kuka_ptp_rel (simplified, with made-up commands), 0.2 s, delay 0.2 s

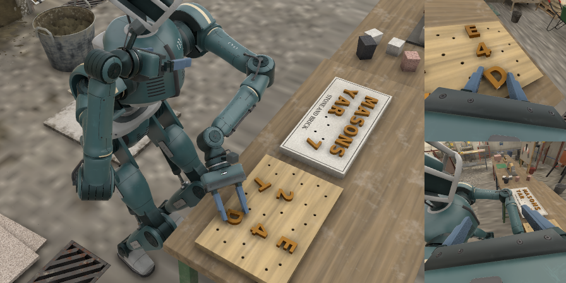R joints 78 44 -4 114 -50 93 -5, 279 -164 375, 2 93 -38, 99 3 13, 110. L joints 88 -8 -99 80 -146 58 77, 532 -216 15, 71 -42 -56, -52 -85 -1, 51. Torso joints 299. Base. Camera 947 -882 1020, -43 58 -69, 80 60 1

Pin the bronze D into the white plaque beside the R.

R: PTP_REL {A1 -0.76, A2 0.11, A3 0.31, A4 0.50, A5 -0.03, A6 -0.13, A7 -0.18}
L: PTP_REL {A1 2.45, A2 1.46, A3 0.63, A4 1.82, A5 2.55, A6 0.27, A7 -0.74}
L: GRIP(41.0)
SET_torso({t1 3.1})
